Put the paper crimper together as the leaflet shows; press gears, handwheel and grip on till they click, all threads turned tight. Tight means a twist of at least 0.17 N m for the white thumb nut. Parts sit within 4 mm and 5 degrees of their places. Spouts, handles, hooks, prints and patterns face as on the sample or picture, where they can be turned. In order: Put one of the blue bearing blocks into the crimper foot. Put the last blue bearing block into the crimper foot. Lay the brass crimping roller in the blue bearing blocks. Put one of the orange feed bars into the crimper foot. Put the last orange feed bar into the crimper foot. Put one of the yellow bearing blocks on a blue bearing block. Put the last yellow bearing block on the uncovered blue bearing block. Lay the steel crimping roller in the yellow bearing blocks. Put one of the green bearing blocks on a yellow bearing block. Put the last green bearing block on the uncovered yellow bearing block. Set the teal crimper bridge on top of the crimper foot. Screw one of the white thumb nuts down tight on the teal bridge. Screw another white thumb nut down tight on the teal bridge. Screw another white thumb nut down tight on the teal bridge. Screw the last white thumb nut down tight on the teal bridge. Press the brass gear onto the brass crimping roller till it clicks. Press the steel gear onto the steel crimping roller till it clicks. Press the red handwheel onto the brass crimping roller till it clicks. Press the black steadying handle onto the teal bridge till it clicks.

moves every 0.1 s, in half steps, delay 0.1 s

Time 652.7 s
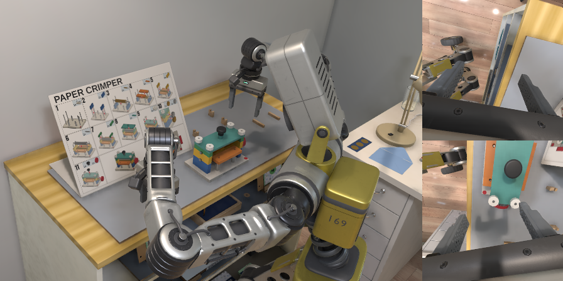C534 R547701590500600501410500544080e606671622 L485715479500600500431500572086e497675409

done
